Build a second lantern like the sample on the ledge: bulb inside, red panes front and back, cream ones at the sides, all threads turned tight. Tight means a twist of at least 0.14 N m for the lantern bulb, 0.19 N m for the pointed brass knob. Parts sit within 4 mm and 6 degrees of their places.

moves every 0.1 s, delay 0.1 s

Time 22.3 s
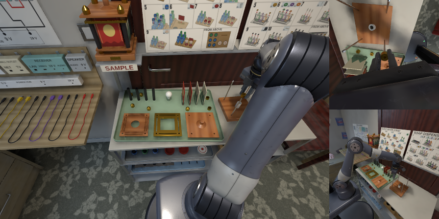C551 R599624371500600500543500410021e559534303

hold
hold
R499506500500500499500
R499513500501501497500
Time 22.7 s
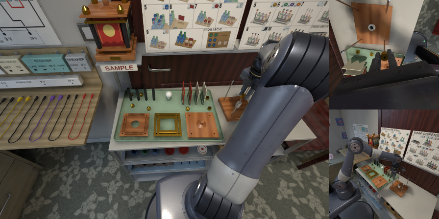C551 R599624371501600500543500410021e559534303

R500514500504501492500
R500511500507500487500
R500508500508500484500
R500509500508500484500
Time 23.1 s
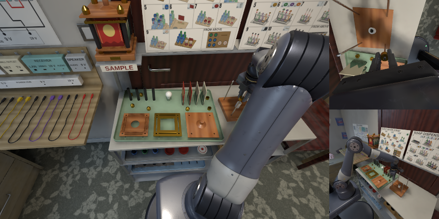C551 R599630371515599507542500409021e555532300

R500510499508500483500
R500510499509500483500
R500509500509500483500
R500510500508500484500
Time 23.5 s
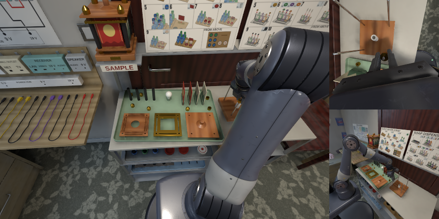C551 R600635371540590518542500409021e550530298

R500514500507500486500
R500522500506500489500
R499532500503500494500
R499540500
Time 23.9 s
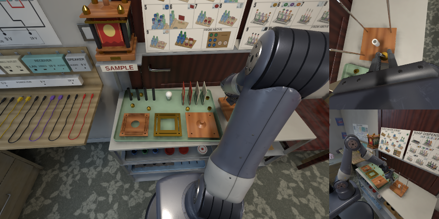C551 R600642371556579526542500409021e550533305

R499540500
R499536500
R499526500
R499516500
